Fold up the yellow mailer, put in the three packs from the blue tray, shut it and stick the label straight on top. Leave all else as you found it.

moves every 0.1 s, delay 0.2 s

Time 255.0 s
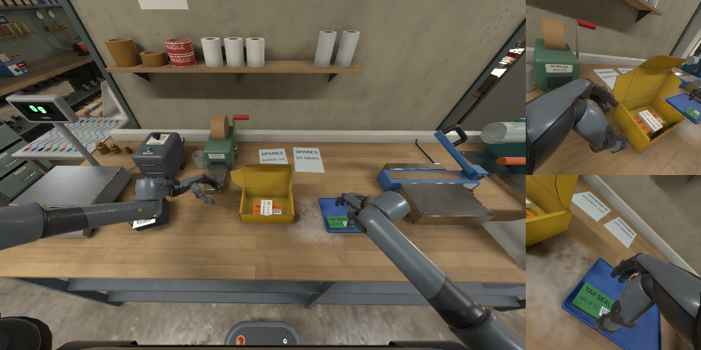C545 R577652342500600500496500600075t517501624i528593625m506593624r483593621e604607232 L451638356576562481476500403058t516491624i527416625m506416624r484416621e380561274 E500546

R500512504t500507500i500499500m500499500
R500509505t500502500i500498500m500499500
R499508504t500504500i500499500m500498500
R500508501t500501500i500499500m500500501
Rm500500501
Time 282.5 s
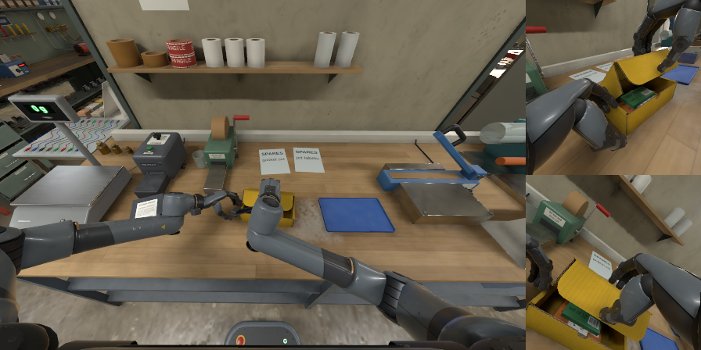C545 R502631350505594535512465593047t517515624i526578625m506578625r485578621e574617269 L469653347558580485454518413050t516486623i527420625m506420624r484420621e383575275 E500546

Rt500502500
hold
Rt500503499
Rt500502499i500499500m500499500r500499500
R501503504505500499500t500501500i500495500m500495500r500495500
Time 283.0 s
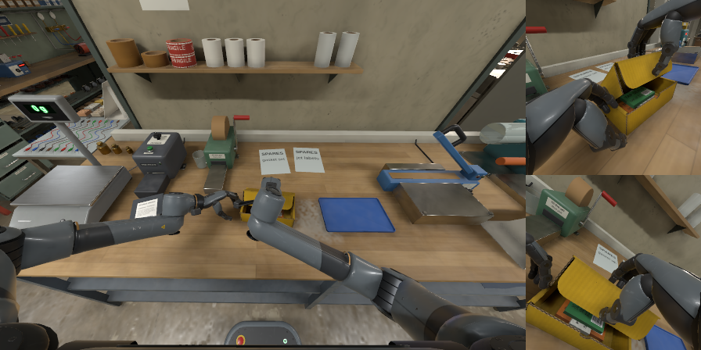C545 R502634353503597525513475596047t517514624i526578625m506578625r485578621e572616271 L469653347558580485454518413050t516486623i527420625m506420624r484420621e383575275 E500546

R501503504512500498500
R501504503515500498500i500495500m500495500r500494500e510499495 Li500497500
R501505504515500498500t500501500i500495500m500495500r500495500
R502506507508500499500t500504500i500499500m500499500r500495500
R502507510498500500500t500507499i500498499m500500499 Li500498500
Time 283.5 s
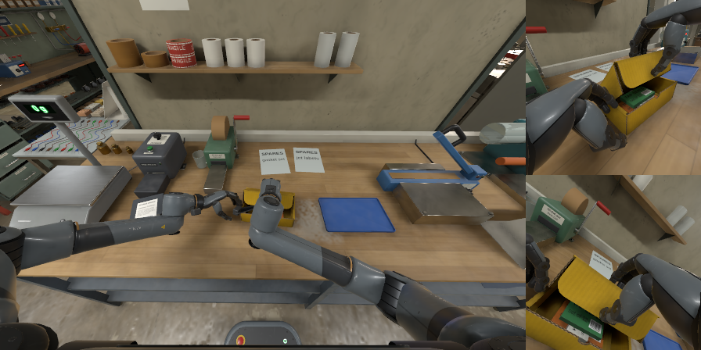C545 R502634353505592538513461591042t517514624i526573625m506573625r485573621e575617269 L469653347558580485454518413050t516486623i527420625m506420624r484420621e383575275 E500546

R502508511494500500500
R502509510496500500500i500499500
R501509506501500500500r500498499
R500510501506500500500
R500511498509500499500 Li500499501
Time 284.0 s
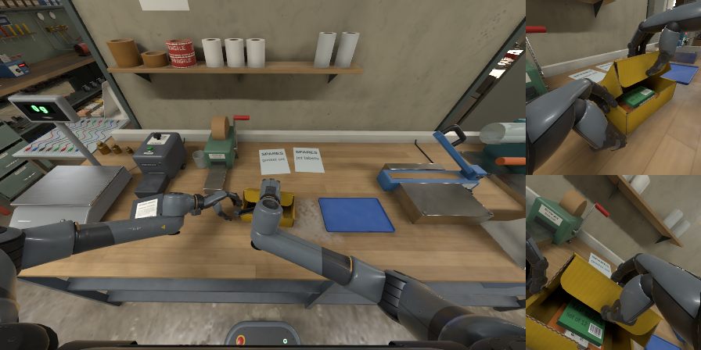C545 R503636355506591540512460591036t517519623i526570624m506572624r485569621e575616269 L469654347558580485454518413050t516486623i527419624m506420624r484420621e384575275 E500546

R500512498510500498500t501505500i500496499m500497500r500499500
R500510500507500499500
hold
R501504504i500497500 Li500499501
R501504504500500500500
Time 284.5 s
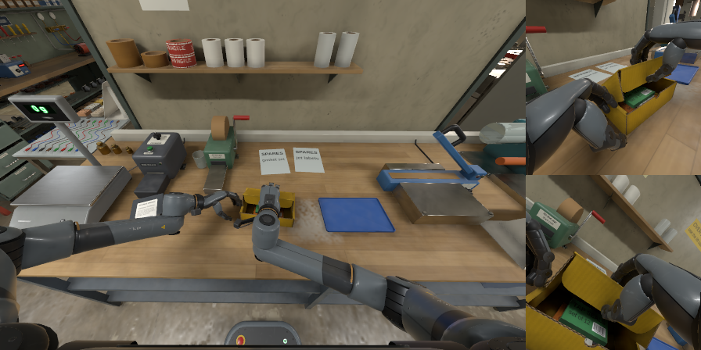C545 R502639354507585552512447584033t517520623i526570624m506570624r486568621e576617266 L469653347558580485454518413050t516486623i527420624m506420624r484420621e383575275 E500546

hold
hold
R501505502502500500500t500502500i500499500
R501506500505500499500t500501500m500499500
R500507499505500499500t500499500i500501500m500501500r500501500 Li500498501
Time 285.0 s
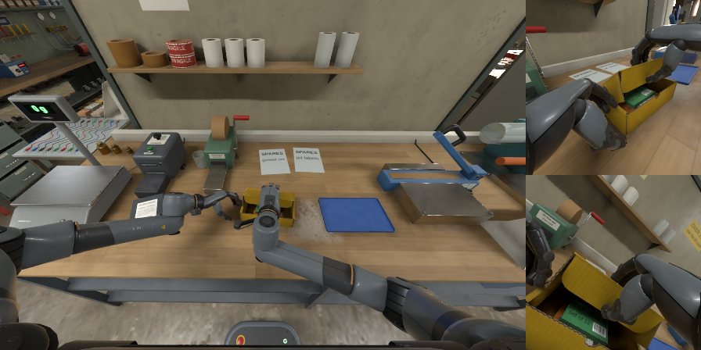C545 R502639354507584553512446584033t517520623i526569624m506570624r486568621e576617266 L469653347558580485454518413050t516486623i527420625m506420624r484420621e383575275 E500546

R500508498504500500500t500498500i500501500m500502500r500502500
R500508496503500500500t500498500i500502500m500503500r500502500
R500508495t500498500i500502500m500503500r500502500
R500509495501500500500t500498500r500502500 Li500498501
R499508496e502500499
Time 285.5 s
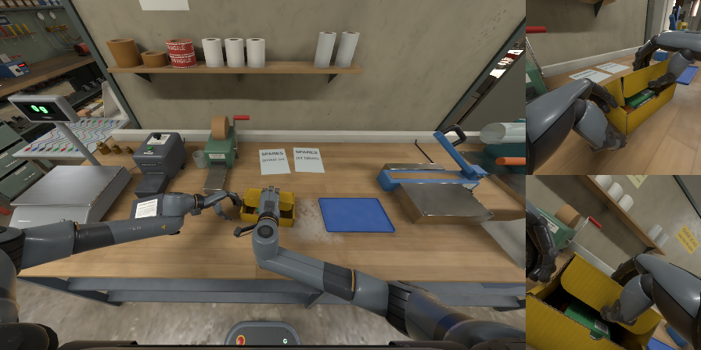C545 R502641351508580560511440579038t517517623i526572625m506572624r485571621e577618264 L469653347558580485454518413050t516486623i527420625m506420624r484420621e383575275 E500546

R500506498i500499499r500500499
Rt500502500m500499499
Rm500498499
Ri500497500r500498500
R500502503499500500500t500501500i500501500m500501500r500503500
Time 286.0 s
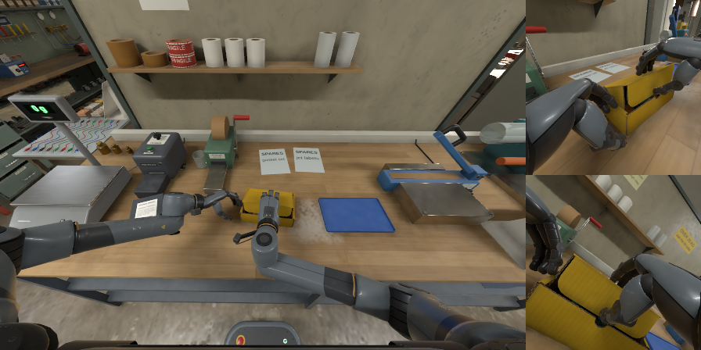C545 R502644348508579561511439578045t517514623i526575624m506575624r485573621e578618263 L469653347558580485454518413050t516486623i527421625m506420624r484420621e383575274 E500546

R500502501493500501500i500502500m500502500r500505500
R500502498487500502500m500503500r499506500
R500503497484500502500t499502500i500501500r500503500
R499504496483500502500
R499505496483500502500t500501500 Li500497500
R500507496484500502500i500498500 L500511500
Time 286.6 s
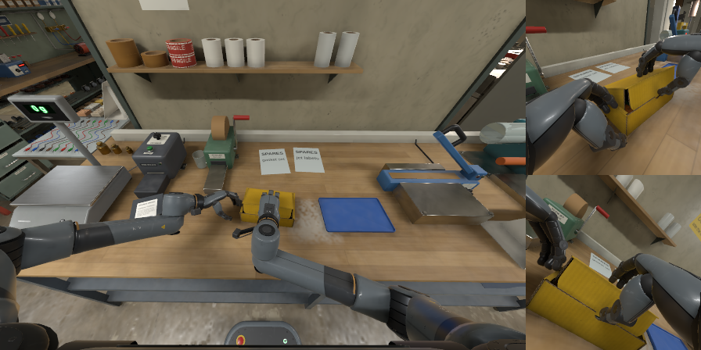C545 R502644346506589545512455588049t517515623i527580625m506580624r485579621e577619262 L469653347558580485454518413049t516486623i526421625m506420624r484420621e383575274 E500546

R500509498485500502500i500497500m500497500e495500503 L497499501
R499511499485500502500m500496500e495500505 L492485502
R499511499487500502500i500499500m500496500 L484477504
R500510497489500502500m500496500 L476478503i500502500
R499506497493500501500 L482487501
